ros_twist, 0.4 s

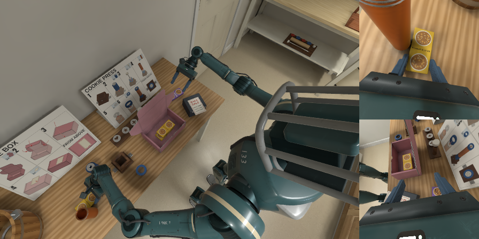R 600 -159 198, -4 74 -67, 100 6 0, 76. L 511 562 19, -3 60 -80, 100 6 1, 55. Base. Camera 191 314 1002, 28 -35 -89, -72 -69 5

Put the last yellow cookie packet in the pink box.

right_twist: {linear: {x: 0.000, y: 0.000, z: 0.000}, angular: {x: 0.00, y: 0.00, z: 0.00}}
right_gripper: {position: 0.076}
left_twist: {linear: {x: 0.036, y: -0.047, z: 0.109}, angular: {x: -0.07, y: -0.05, z: -0.03}}
left_gripper: {position: 0.050}
cmd_vel: {linear: {x: 0.000, y: 0.000}, angular: {z: 0.000}}
